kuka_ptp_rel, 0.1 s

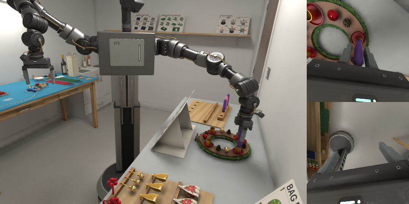R joints -13 129 5 133 -56 20 146, 344 -452 375, 0 0 -100, 0 -100 0, 110. L joints 81 40 -116 32 -65 22 -18, 581 581 120, 0 0 -100, 96 -29 0, 34. Torso joints 896. Base. Camera 1397 -43 645, -92 16 -35, 16 99 3

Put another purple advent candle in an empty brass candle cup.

R: PTP_REL {A1 0.07, A2 0.00, A3 -0.01, A4 0.07, A5 -0.01, A6 0.00, A7 0.05}
L: PTP_REL {A1 1.41, A2 0.96, A3 0.56, A4 1.88, A5 -1.23, A6 -1.04, A7 0.18}
